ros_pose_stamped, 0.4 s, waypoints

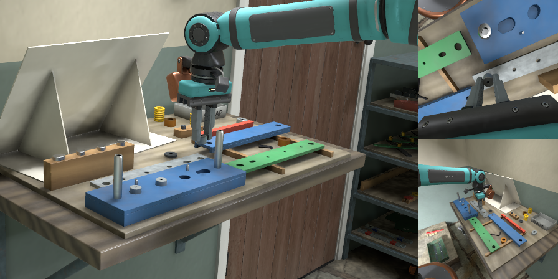R 510 353 88, 0 0 -100, -23 97 0, 21. Base. Camera -734 896 493, 87 -39 -29, -39 -92 7
pose: {position: {x: 0.5099, y: 0.3529, z: 0.0885}, orientation: {x: -0.116, y: 0.993, z: 0.000, w: 0.002}}
gripper: {position: 0.0208}
base: {forward: 0.0000, left: 0.0000, turn_left: 0.000}

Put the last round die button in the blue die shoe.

pose: {position: {x: 0.4219, y: 0.4135, z: 0.0919}, orientation: {x: -0.085, y: 0.996, z: 0.000, w: -0.001}}
gripper: {position: 0.0000}
base: {forward: 0.0000, left: -0.0001, turn_left: 0.000}
